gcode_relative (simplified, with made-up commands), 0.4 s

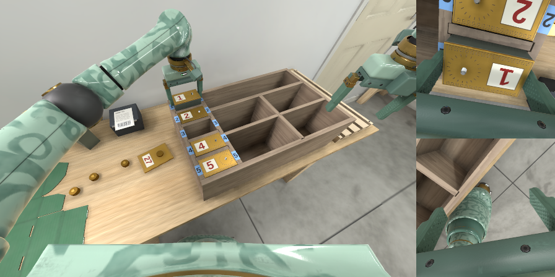R 427 -372 283, 0 1 -100, -21 -98 -1, 110. L 591 82 187, 0 0 -100, -39 92 0, 98. Base. Head 0 54. Camera 152 0 545, 58 0 -81, 0 -100 0

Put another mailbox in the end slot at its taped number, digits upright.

T2 G91 G1 X-0.3 Y0.1 Z-8.6 A0.0 B0.0 C0.0 S87.5
